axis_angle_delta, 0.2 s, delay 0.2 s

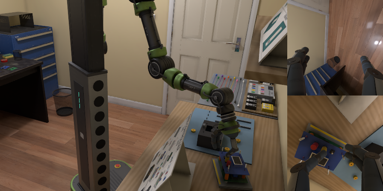R 124 -765 958, 1 8 -100, 12 99 8, 46, tips 0 -30 144, 12 33 147, -12 33 147. L 216 650 915, 54 41 -74, -62 -40 -67, 126, tips 0 75 145, 12 -74 147, -12 -74 147. Base. Camera -723 -1295 1620, 56 72 -41, 80 -60 3

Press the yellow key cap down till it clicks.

right position: 0.1 0.5 -1.4; rotation: 1.00 -0.02 -0.01 2.0; gripper: 5.6; thumb: 0.0 -1.0 0.3; index: 0.0 0.0 0.0; middle: 0.0 0.0 0.0
left position: 0.0 -0.2 0.1; rotation: 0.90 0.43 0.00 0.2
base: 0.0 0.0 0.0
